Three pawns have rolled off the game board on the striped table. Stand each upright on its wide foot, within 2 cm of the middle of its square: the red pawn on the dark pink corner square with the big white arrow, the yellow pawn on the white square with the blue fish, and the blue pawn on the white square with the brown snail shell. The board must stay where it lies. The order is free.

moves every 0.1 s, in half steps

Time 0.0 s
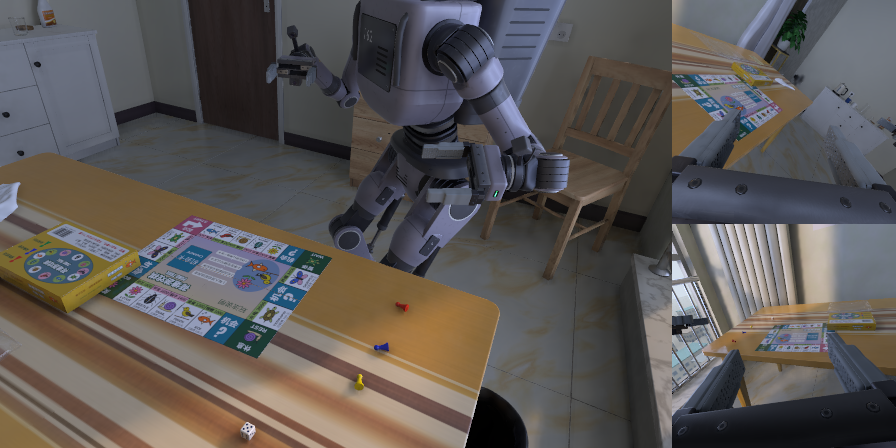C532 R470568529489508401401498511094e513603633 L544581425400507506502458591094e617595488

L500500500500500500460
L497504490499498498460
L489512474501496496460
L481520454503490491500
L472528435503482484460
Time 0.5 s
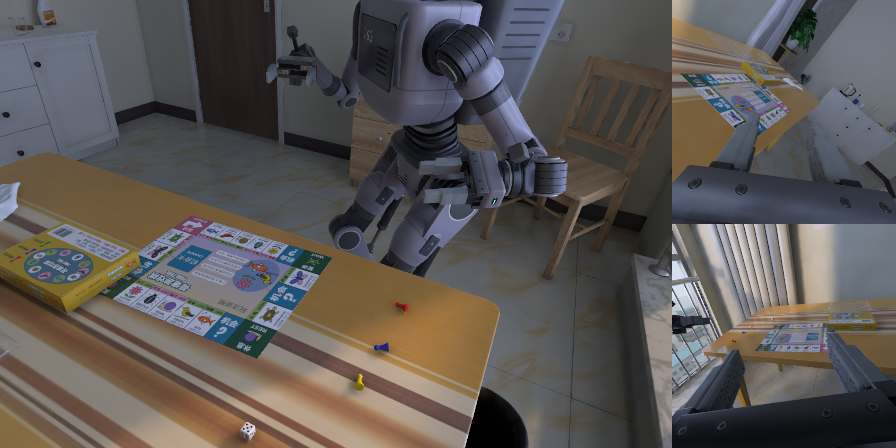C532 R470568529489508401401498511094e513603633 L541584418401512501495457590040e617595484

L465532419505472477480
L461534407507464470500
L460536404508458466500e512484433
L459534408507456464500e507482426
L461532412505454465500e497486421
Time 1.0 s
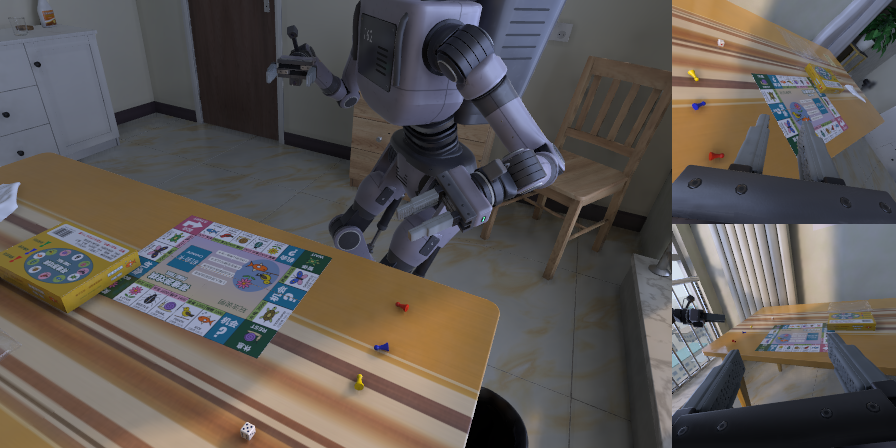C532 R470568529489508401401498511094e513603633 L531593394413540471454459579034e619593468

L462530416503452465500e478496419
L464530417504452467500
L465530419505452469500
L467532420503450470500
L470534421500450468500
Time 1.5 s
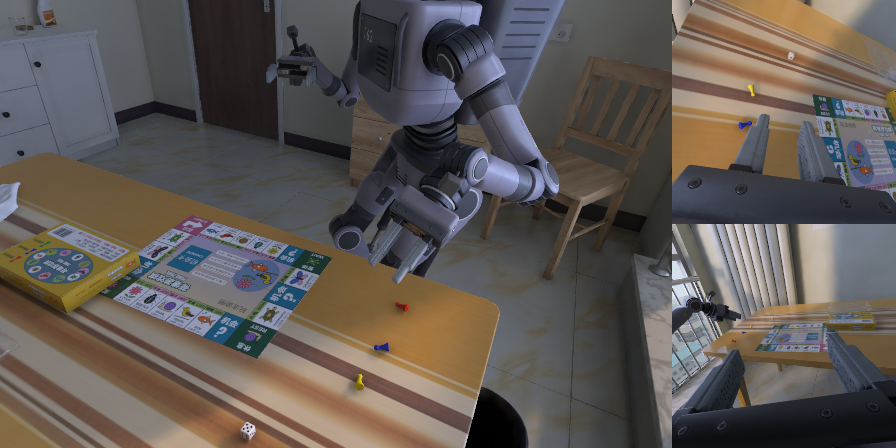C532 R470568529489508401401498511094e513603633 L522601373447561441417475549034e606594447

L474534428499454473500
L478530440499460477500e437488436
L479530450500466481500e476440413
L480536452500470481500e488400394
L483546449500468481500e468398401
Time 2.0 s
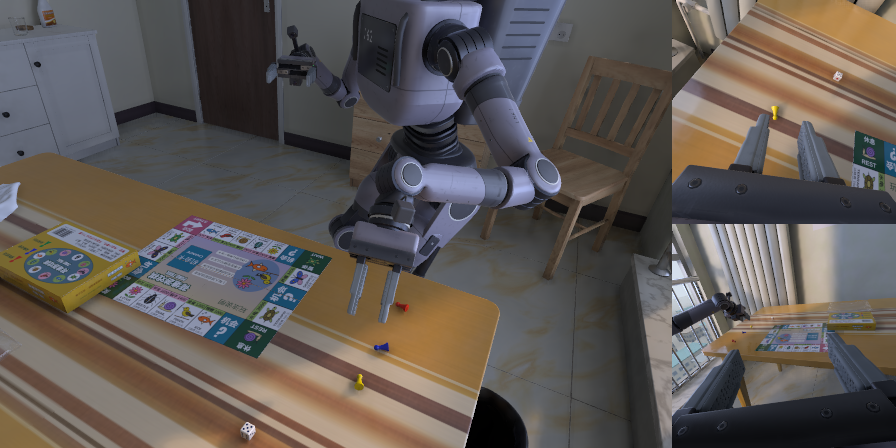C532 R470568529489508401401498511094e513603633 L515610358482568429402493519034e593584425

L489544453499472485500e450430432
L494538462499478490500e453460461
L495528478500488494500e468482481
hold
hold
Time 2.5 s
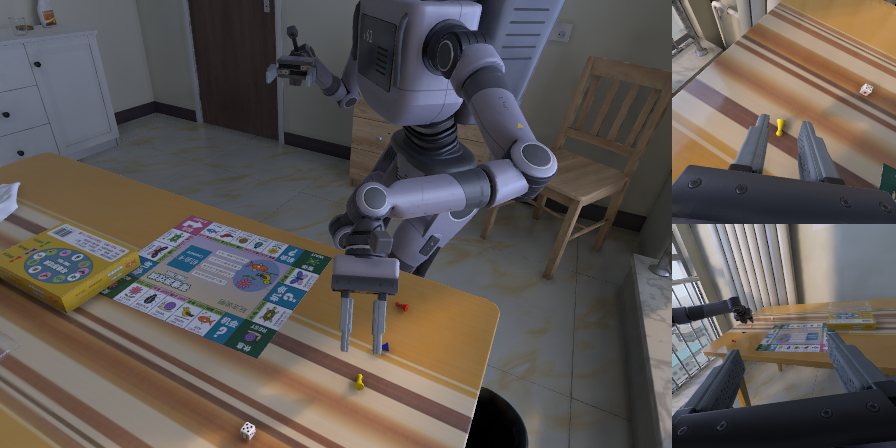C532 R470568529489508401401498511094e513603633 L513616351496568427400500506034e584574415

L501500502
L500500500500500500488
L499502498498500501500e501490496
L499504492492500501500e502474487
L496508489488500502500e496452476
L499514485486500502500e488436470
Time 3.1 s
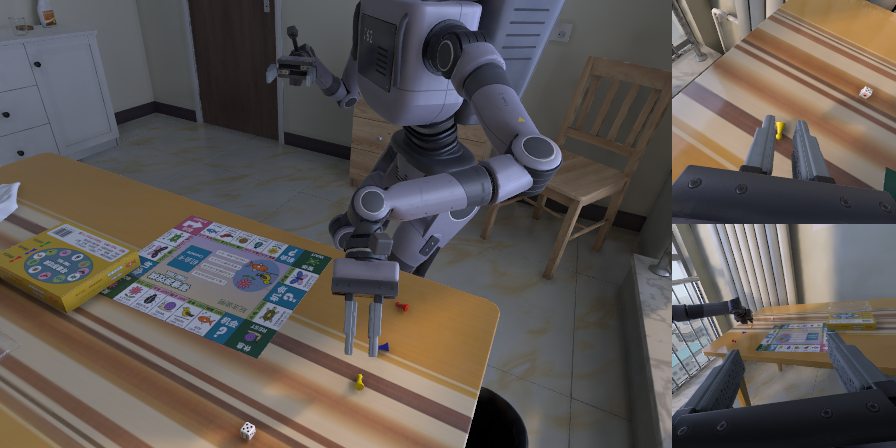C532 R470568529489508401401499511094e512603633 L513617350495564423400500506022e584569412

L508522485488498502500e483438474
L511532490492498502500e481454481
L509534495e481472487
L506530498500500500500e483484493
L504520499e491492497
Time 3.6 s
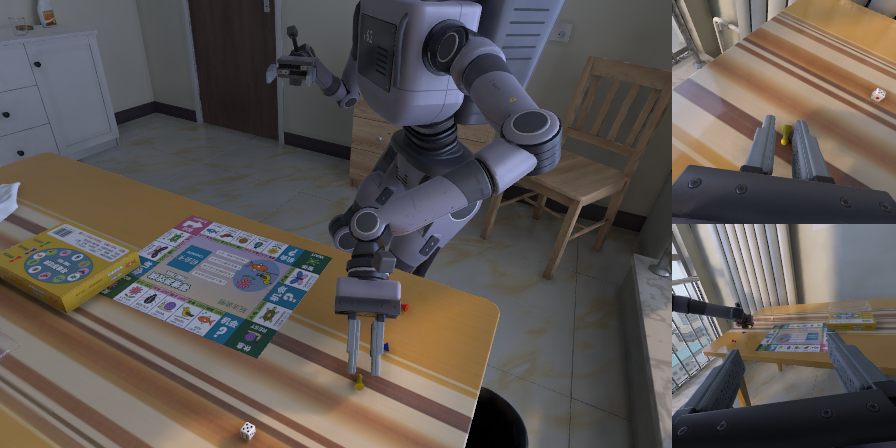C532 R470568529489508401401498511094e513603633 L513624347495559419400499505022e579558408

L503514501e493498498
Le497498499
L500502500
hold
L500502500500500500478
hold
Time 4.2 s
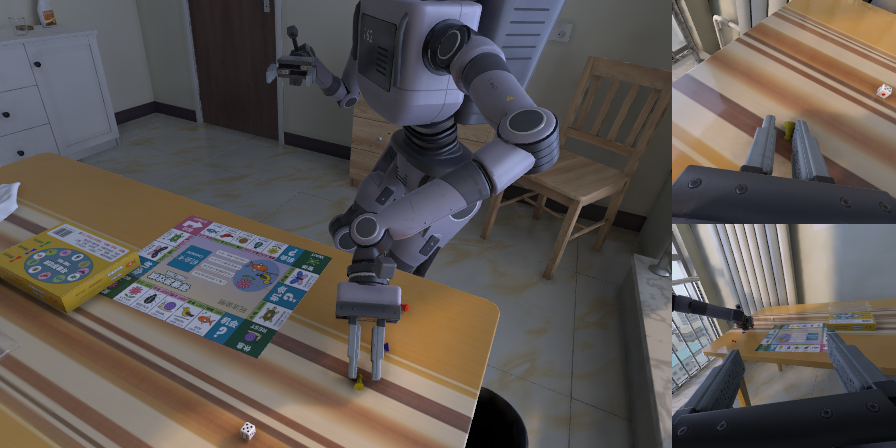C532 R470568529489508401401498511094e513603633 L514625347495559419400499506022e578558408

hold
hold
hold
hold
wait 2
L499490503
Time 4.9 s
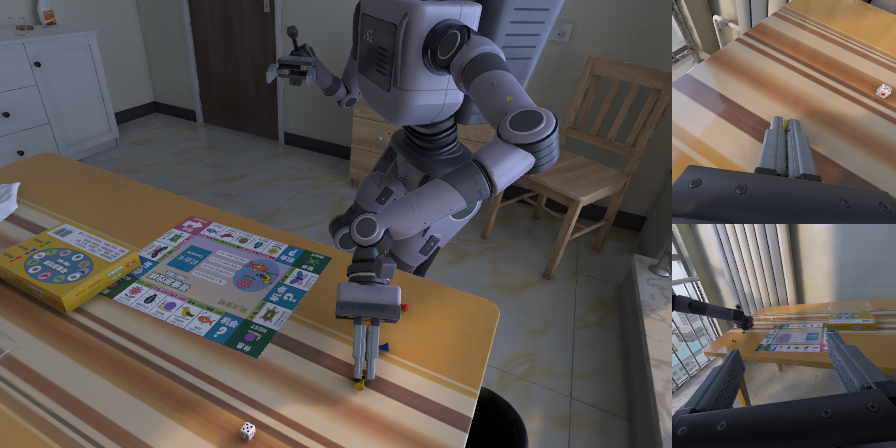C532 R470568529489508401401498511094e513603633 L514625347495559419400499506006e578558408

L496478506503500501500
L482464521508498510500
L466460538514496518500
L447460562525494530500
L433464577531490536500
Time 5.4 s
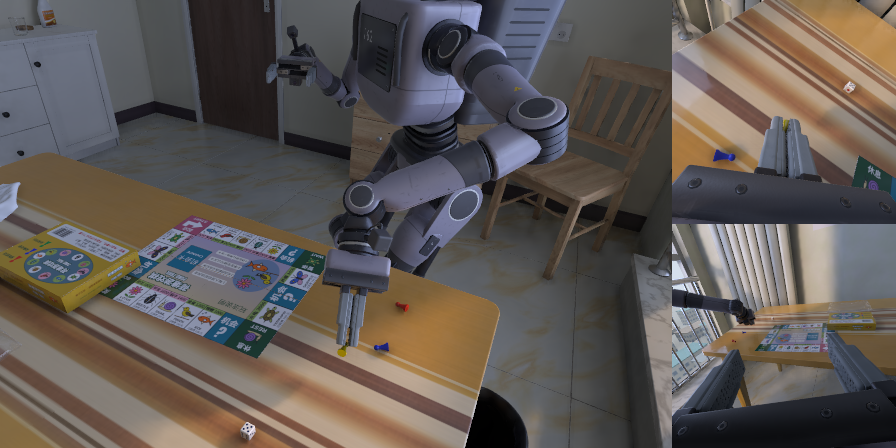C532 R470568529489508401401498511094e513603633 L505616357487567427402482501006e580553407

L426470588536488539500
L422476591540486539500
L422482591542484537500
L421486591545484536500
L421492591547484533500
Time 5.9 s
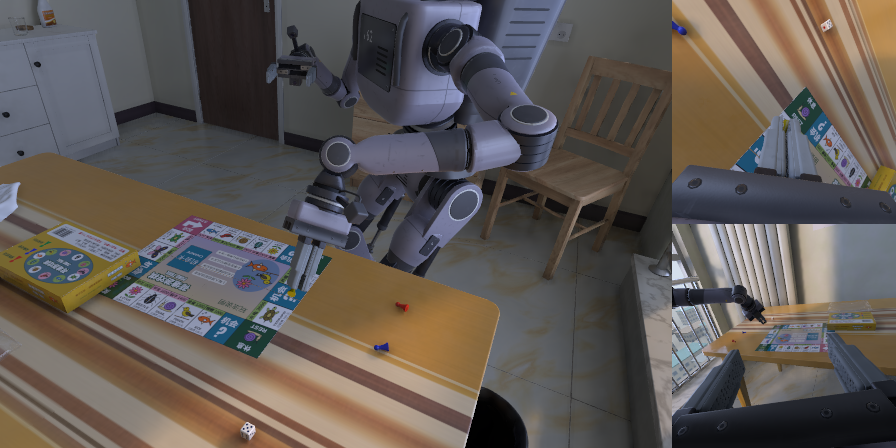C532 R470568529489508401401498511094e513603633 L485611381469583453414455476006e576556407

L421494591546482531500e460530505
L421498593547480527500
L421498591550480524500
L421502591551480521500
L421506591551480521500
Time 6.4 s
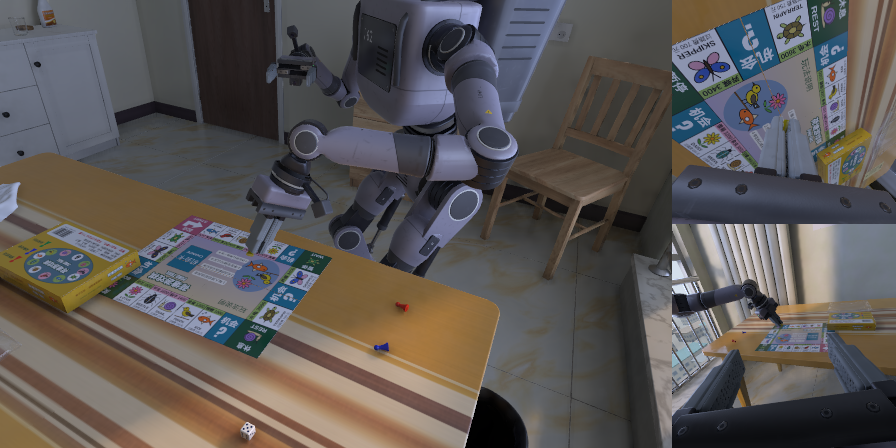C532 R470568529489508401401498511094e513603633 L465610405456588485432456442006e563566410

L421510593552480517500
L422512591553482514500
L422514591552482510500
L424520588549482507500
L429524580544484505500
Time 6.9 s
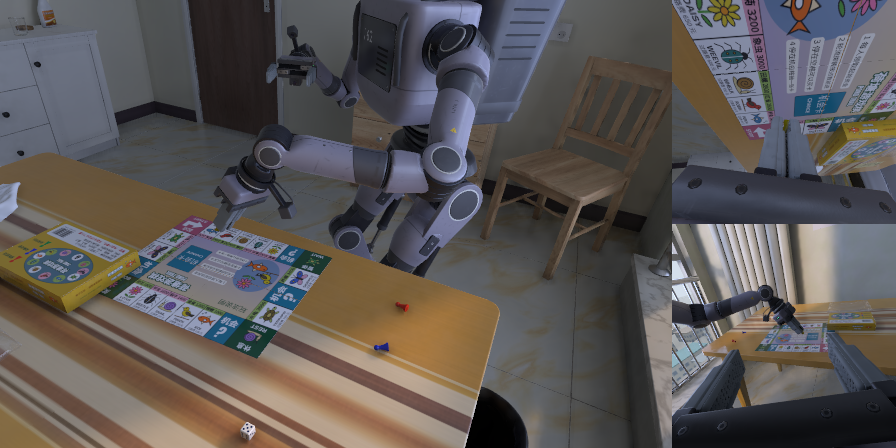C532 R470568529489508401401498511094e512603633 L447614427448584515445480419006e548578418

L441526570539486504500
L456526552530490503500
L468522536520494502500
L483514518
L496504506502500499500
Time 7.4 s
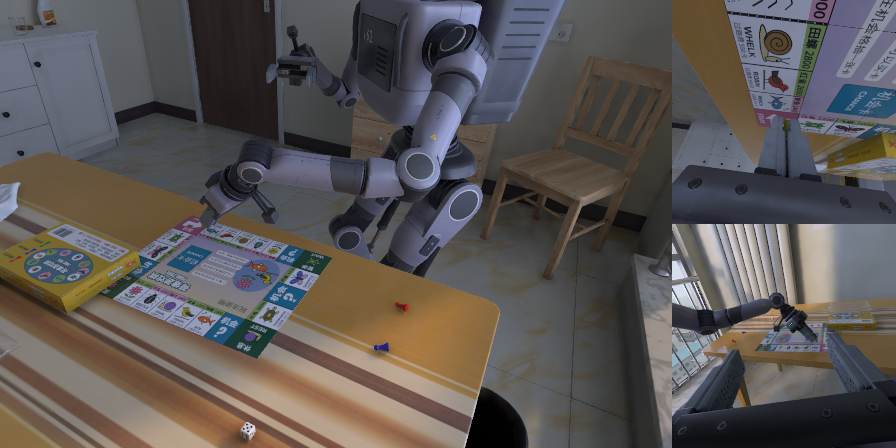C532 R470568529489508401401498511094e513603633 L436619440445578530452500412006e539583426

hold
L500500500
L500502500
L503506503
L508512506501502502500
L511516509501504502500
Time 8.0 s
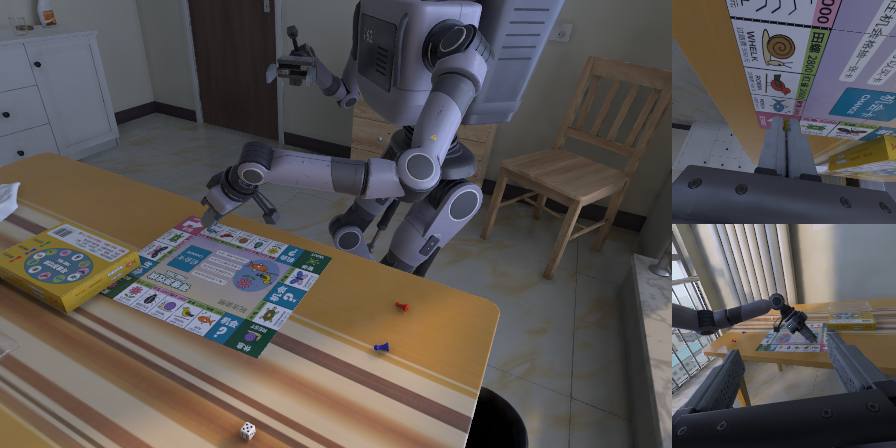C532 R470568529489508401401498511094e513603633 L436621440445578531451500413006e540584426

L509518510
L507516508500502500500
L504514505500502500500
L503510503
L503508501502502499520
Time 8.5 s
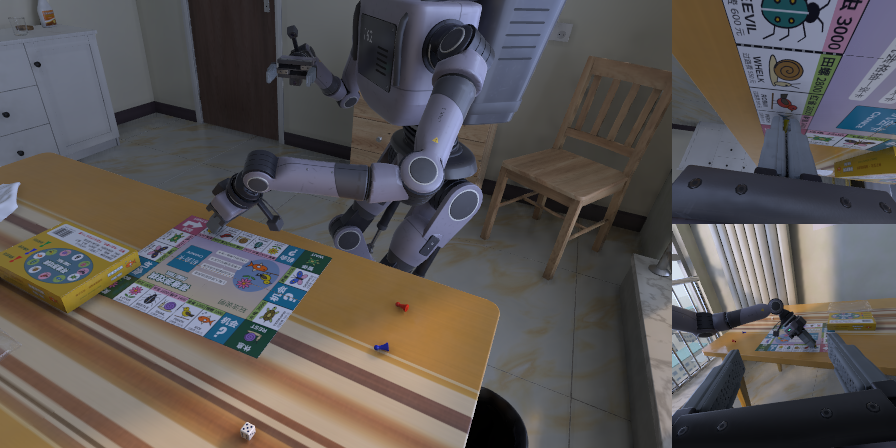C532 R470568529489508401401498511094e512603633 L438624442445577532449500414006e541585427

hold
L500504500500500500500
hold
hold
L500500500
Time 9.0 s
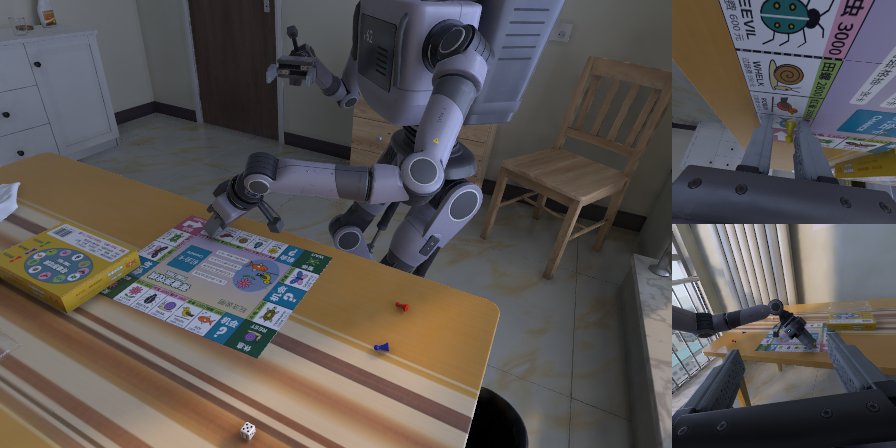C532 R470568529489508401401498511094e513603633 L438625442445577532449500414026e541586427

hold
hold
L502486499
L505470496499500498500
L515456487498500492500
L529452472495500485508
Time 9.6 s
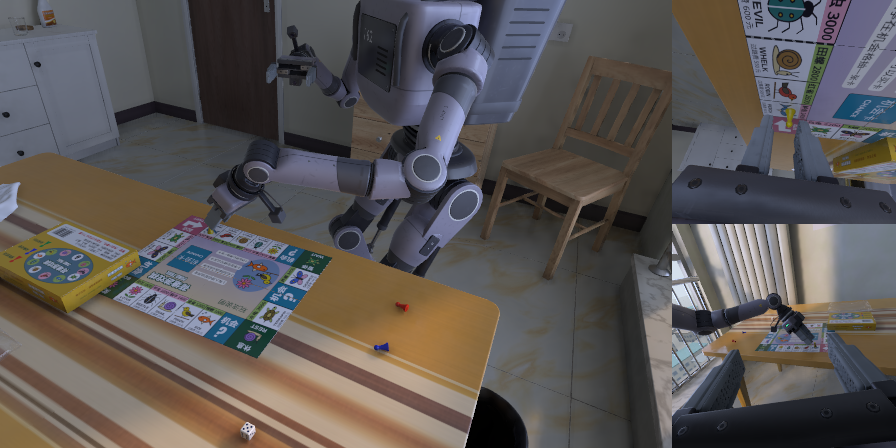C532 R470568529489508401401498511094e512603633 L441618440448579531449501414026e542583425

L550454452489500472500
L567462436486500463500
L575472427482498458500
L580480423481498456500
L582486423481498454500
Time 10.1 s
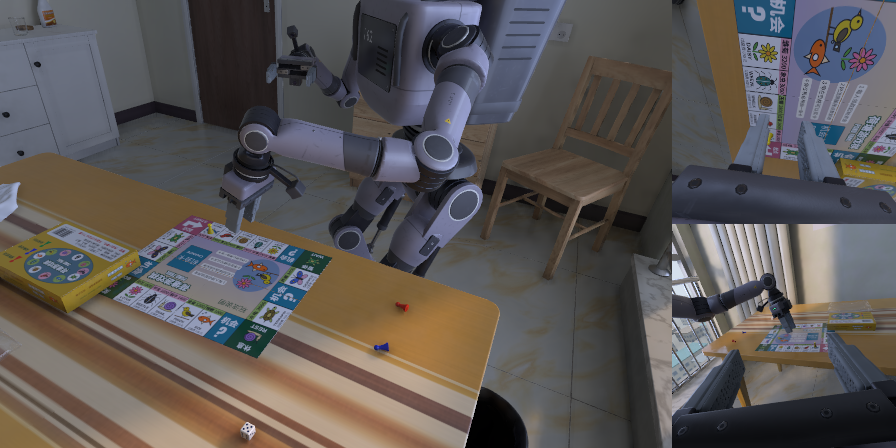C532 R470568529489508401401498511094e513603633 L456610425474595519451504413034e543572417

L581490421481498454500
L581494421479498454500
L582498423479500454500
L582500423479500454500
L582502423477498457500
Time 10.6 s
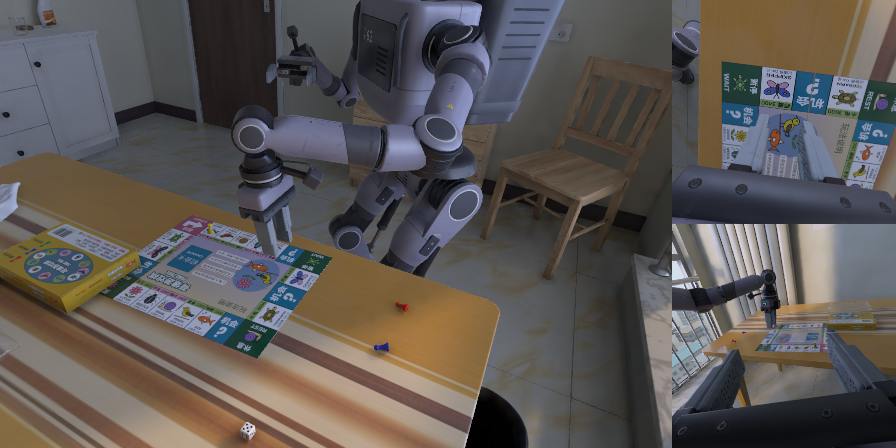C532 R470568529489508401401498511094e513603633 L480609402518598499455507411034e542564414

L581504421477498457500
L581506421477498457500
L581510421477500457500
L582512423476500458500e499488496
L582514423476500458500e497492499
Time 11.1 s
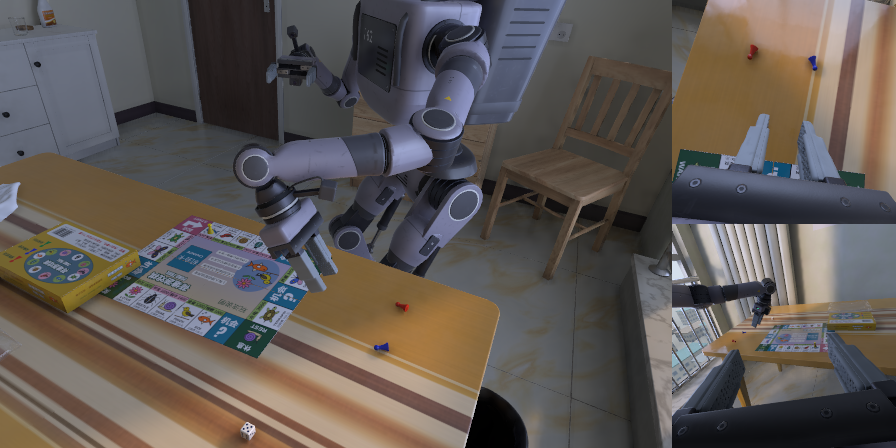C532 R470568529489508401401498511094e513603633 L501611382553582480459504409034e542561413

L578516424477500461500
L572520430478500465500
L564522439482500470500e489504506
L548522455486500477500e488504508
L534516468491500486500
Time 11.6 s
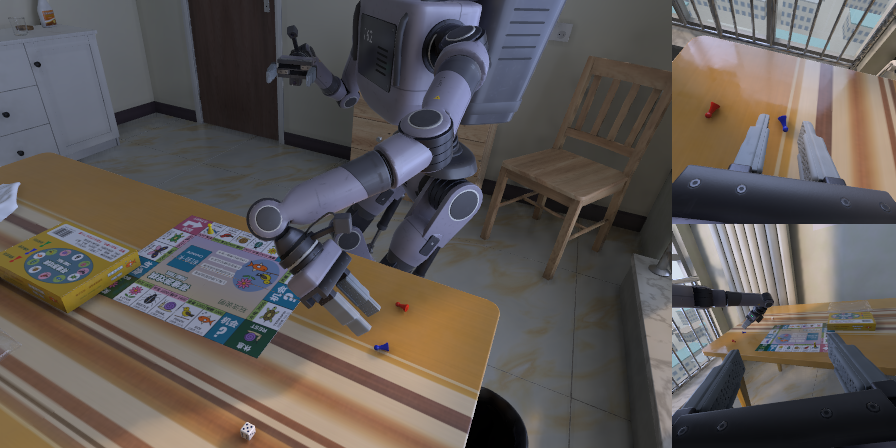C532 R470568529489508401401498511094e512603633 L517616366573561469460501408034e539561414

L518512484496502493500
hold
hold
hold
L507502496498494501488
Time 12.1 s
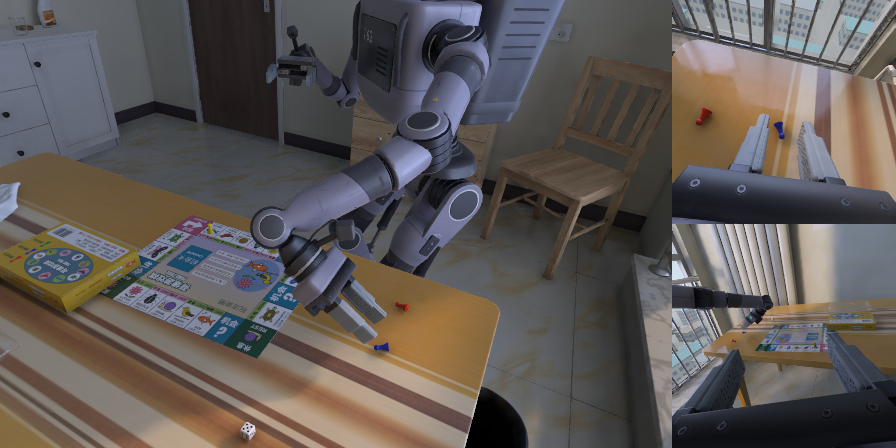C532 R470568529489508401401498511094e513603633 L518617365574559468460500408034e539562414

L514506491498490501500
L515518493498490501500
L511528494498494501500
L507530496498496501500
L504524499
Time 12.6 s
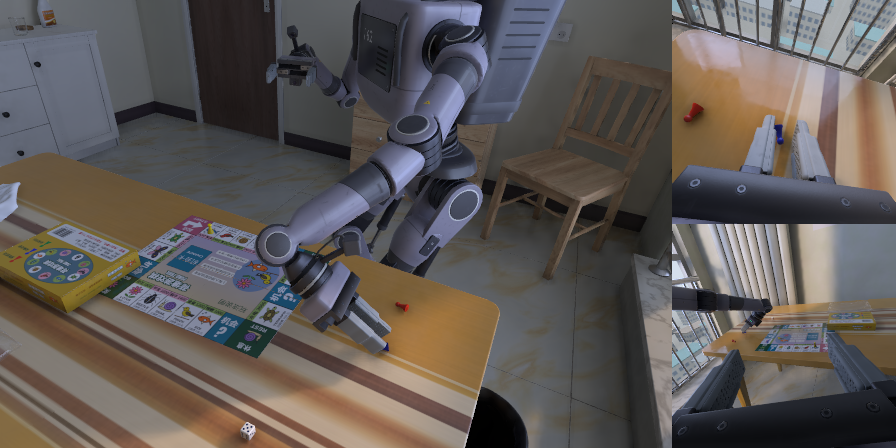C532 R470568529489508401401498511094e513603633 L521623363576559472467499406022e536565417

L502516499
L500510500
hold
hold
L500500500500500500478
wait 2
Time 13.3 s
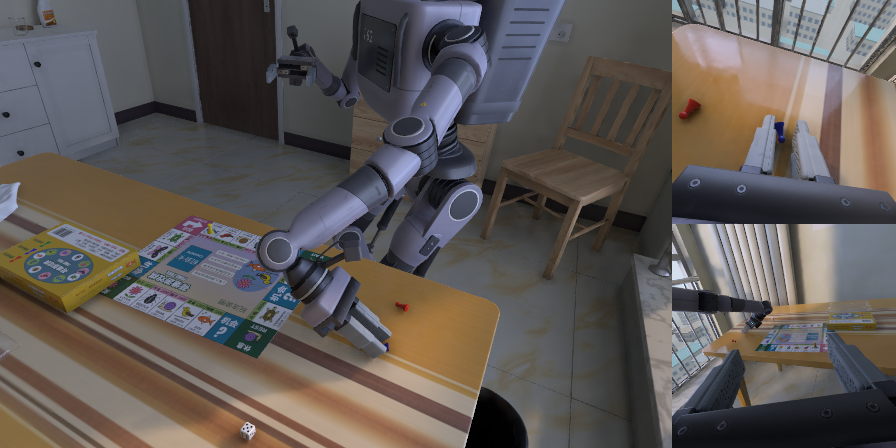C532 R470568529489508401401498511094e513603633 L522625363576559472467499406022e534566418

hold
hold
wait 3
L498488501
L495476504501500502500
L482468516506500511500
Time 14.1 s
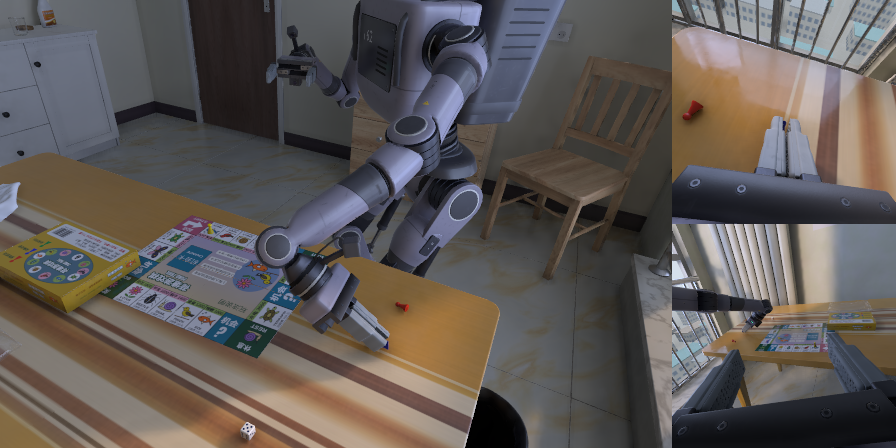C532 R470568529489508401401498511094e513603633 L521623363576559472466499406006e536565417

L469466533511500520500
L452464552516500530500
L438466567519498540500
L429472574521500546500
L426478577522500548500
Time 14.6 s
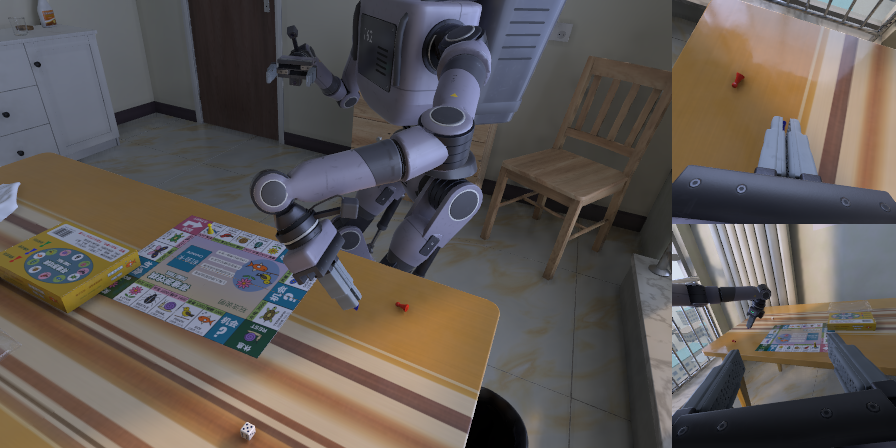C532 R470568529489508401401498511094e513603633 L508614377555581481465501406006e546559410

L425486579523500549500
L425492579523500549500
L425496579523500549500
L423498580523502549500
L423502580523502549500
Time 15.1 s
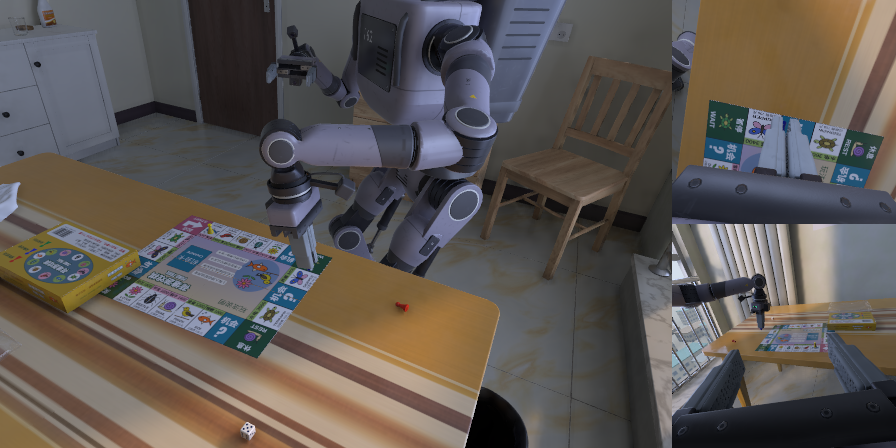C532 R470568529489508401401498511094e512603633 L489611397514599498463504407006e554559409

L422504578521502550500
L424508577521502550500
L425512579521502550500
L425516579519500551500
L424520577518500549500
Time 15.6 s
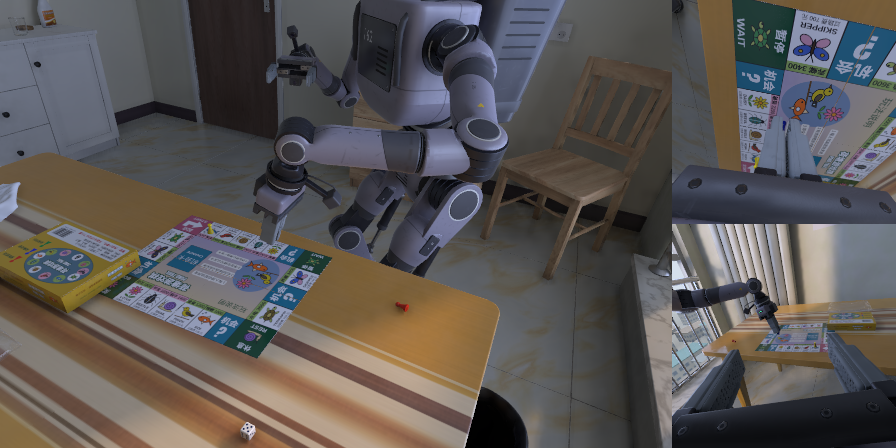C532 R470568529489508401401498511094e513603633 L470613418471594516459503409006e559563409

L431524571517500545500
L440528562513502540500
L454526547510500530500
L466524532506500519500
L482514514503500510500
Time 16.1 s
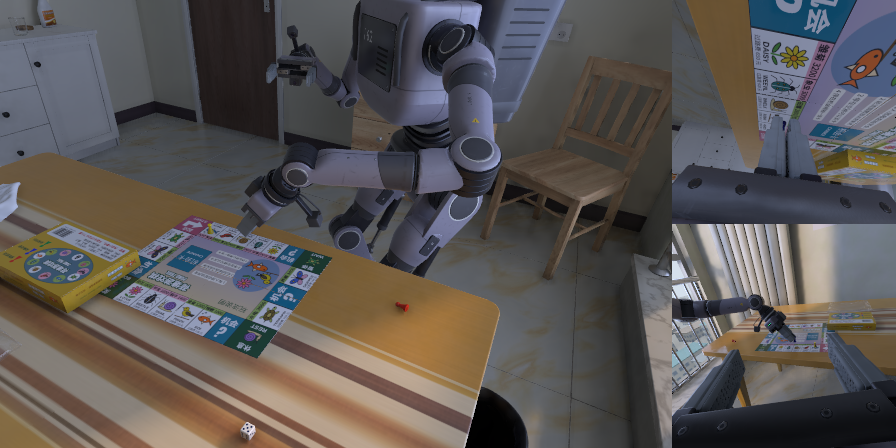C532 R470568529489508401401498511094e513603633 L456619432444579526458501409006e559572413

hold
L500500500
hold
L500504500
L500512500
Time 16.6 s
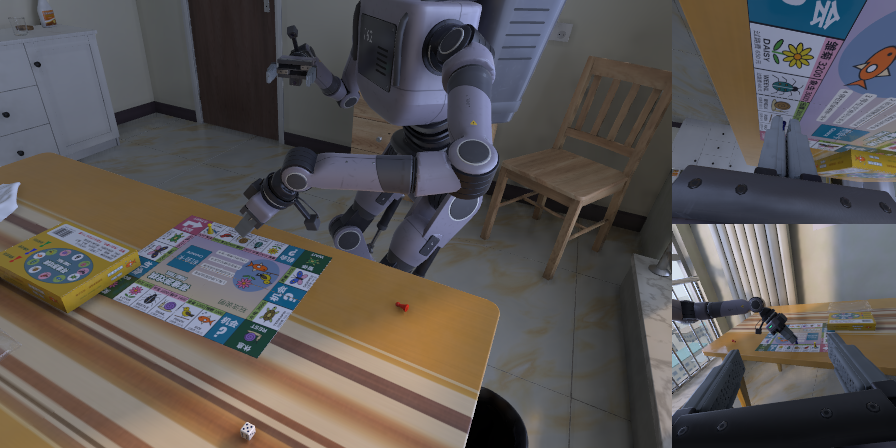C532 R470568529489508401401498511094e513603633 L455620433443578527458500409006e559573413

L500520500501500502500
L500522500
L500520500501500502500
L500514500
L500508500500500500533
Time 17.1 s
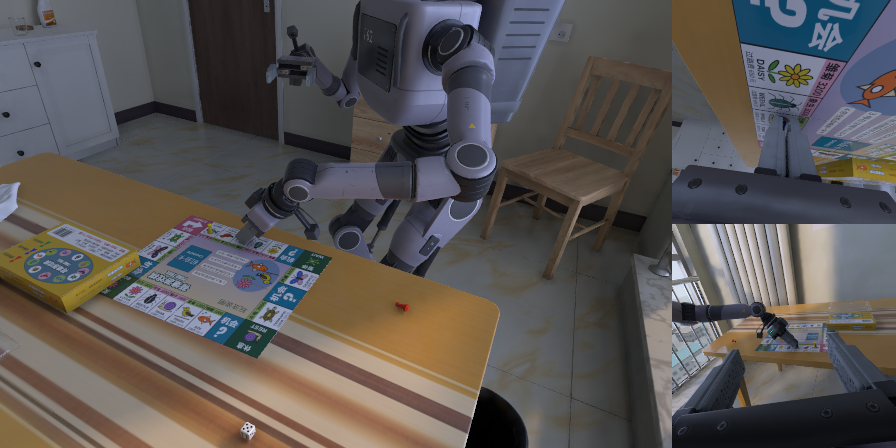C532 R470568529489508401401498511094e513603633 L455625433442577527458500409006e559575414

hold
L500502500
hold
hold
hold
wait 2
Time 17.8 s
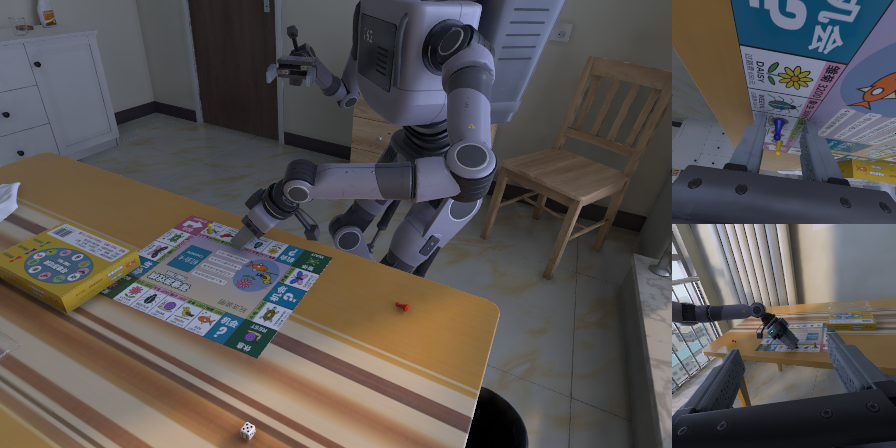C532 R470568529489508401401498511094e513603633 L455625433442577527458500409039e559575414

L502486499
L506472498
L516458492494502494500
L530452484489502485495
L549454471479502473500
